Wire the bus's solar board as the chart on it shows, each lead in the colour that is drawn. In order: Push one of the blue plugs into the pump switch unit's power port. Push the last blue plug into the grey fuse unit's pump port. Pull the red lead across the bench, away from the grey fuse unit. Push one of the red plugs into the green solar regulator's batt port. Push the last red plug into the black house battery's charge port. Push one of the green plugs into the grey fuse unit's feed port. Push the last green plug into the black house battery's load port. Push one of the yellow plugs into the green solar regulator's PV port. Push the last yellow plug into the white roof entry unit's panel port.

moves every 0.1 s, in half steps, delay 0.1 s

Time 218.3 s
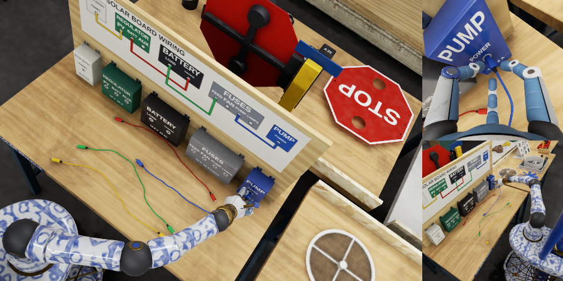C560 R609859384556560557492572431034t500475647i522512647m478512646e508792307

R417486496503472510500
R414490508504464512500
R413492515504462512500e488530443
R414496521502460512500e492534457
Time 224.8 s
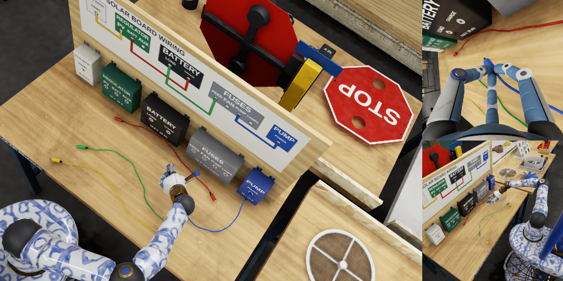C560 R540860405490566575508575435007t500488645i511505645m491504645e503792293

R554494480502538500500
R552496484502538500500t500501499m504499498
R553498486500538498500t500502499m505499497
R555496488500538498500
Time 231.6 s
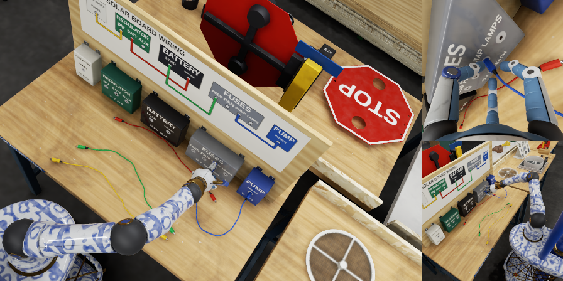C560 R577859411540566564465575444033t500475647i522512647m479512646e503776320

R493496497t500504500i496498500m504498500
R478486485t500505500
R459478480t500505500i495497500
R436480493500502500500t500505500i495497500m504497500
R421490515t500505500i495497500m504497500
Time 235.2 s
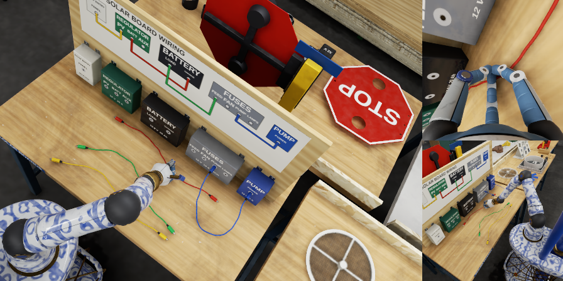C560 R538877417543566561462575446000t500492648i506501647m494501647e497767336

R454504434i486494492
R452504436
R455504438
R460504445
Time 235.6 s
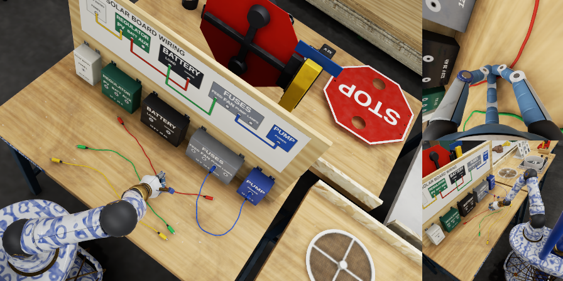C560 R528877404543566561462575445000t500492648i506501647m494501647e496764327

R467502456t500512494m512495493
R482492476t500505496i493498495m506499496
R497480496t500493498i506505498m494506499
R503464506500500502500t500484500i515509500m486510500
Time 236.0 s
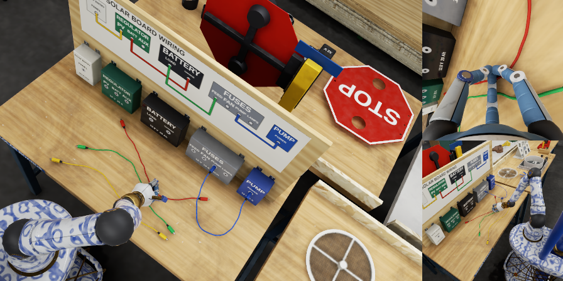C560 R525876398543567561462574445000t500491646i506503646m493503646e493761323

R505456505t500485500i515509500m486509500
R503470504t500489500i512507501
hold
Rt500498500
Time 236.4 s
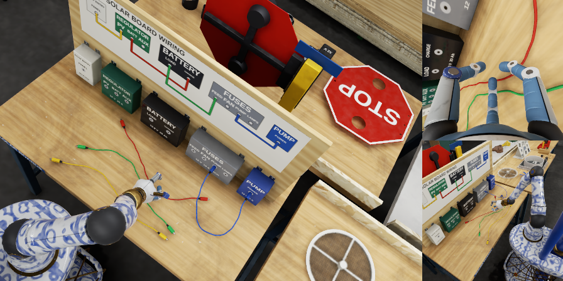C560 R525870399542567561461574445032t500476646i521512647m480512646e489757322

hold
R498496502
R494480511500494500500
R485464524500488500500e482484486
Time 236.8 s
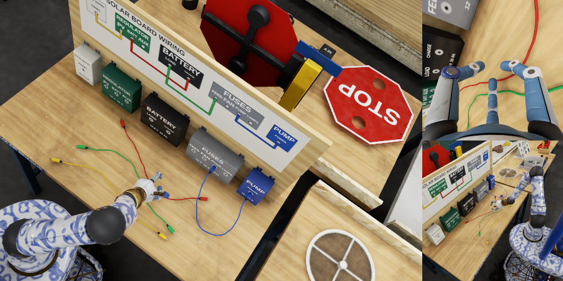C560 R524868400541567562462574445033t500475647i522512647m479512646e488755322

R477462540502476498500
R471470553502466498500
R468480559502462500500
R466484561504462499500
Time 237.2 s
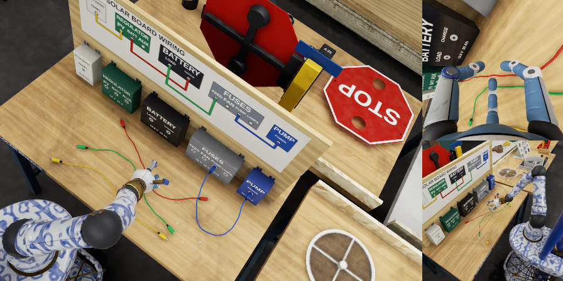C560 R518861411528566570476575438034t500475647i522512647m479512646e488756318

R467490563504460499500
R467494563504460499500
R465498564504460501500
R465500564504462501500
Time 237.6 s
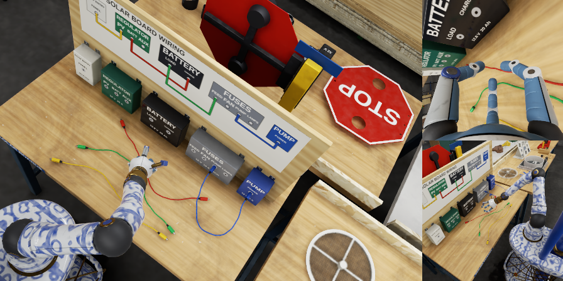C560 R510859424507564576495576436034t500475647i522512647m479512646e496766316

R467504563504462499500
R465508566504462499500
R465512564504462501500
R467514563504462501500e544600526
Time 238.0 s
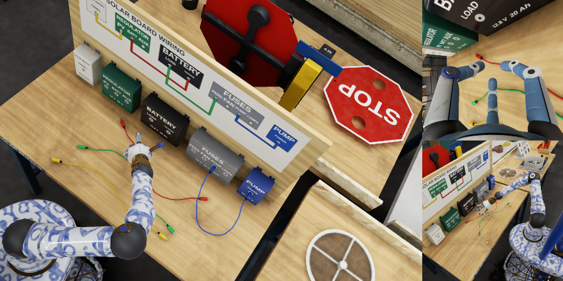C560 R502861438485562577512578439034t500475647i522512647m479512646e506782319

R468520561504462501500
R470526555502464502500
R476530544502472502500
R482530531502482500500
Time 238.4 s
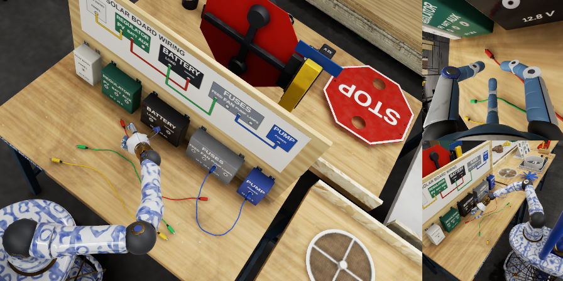C560 R495866450465561571526579445034t500475647i522512647m479512646e512802328

R490520516
R497508505500498500500
R500500500
hold
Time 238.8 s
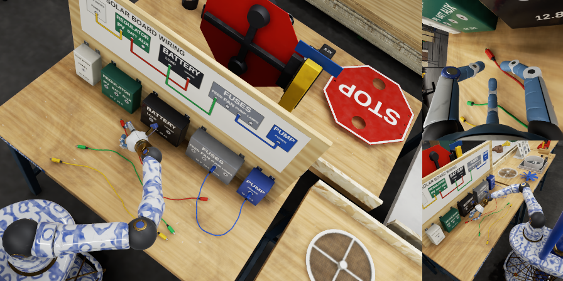C560 R494869452462560570529580447034t500475647i522512647m479512646e512805331

R498500502t500503500i497499500m501499500
R490504518500506500500t500502499i498499499
R481510535502510500500t500505498i493496497m506497498
R476516544502510500500t500503500i498498500m503498500
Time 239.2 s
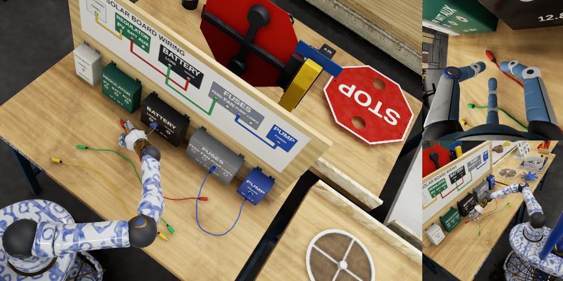C560 R492870456465560572527580446028t500478646i519511646m480511646e512804334

R477522540500510500500t500502500i498499500m502499500
R486526526t500499501i501501501m499500501
R492526511t500501500i498499500m501499500
R496522503t500504499i494497498m506497498
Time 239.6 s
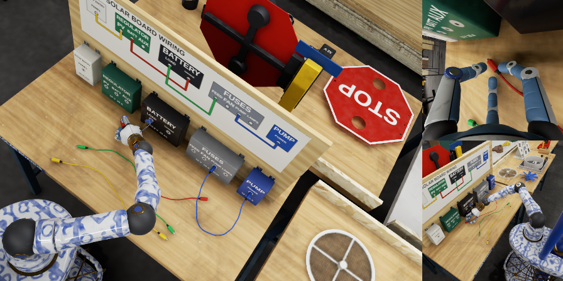C560 R489875462468560573524580445025t500479646i517510646m482510646e511804342

R500516500t500504501i497498501m503498501
R500514500i498500501m503501501
R500514500t500503501i499501502m502502502
R498514502t500505500i497502502m503503502
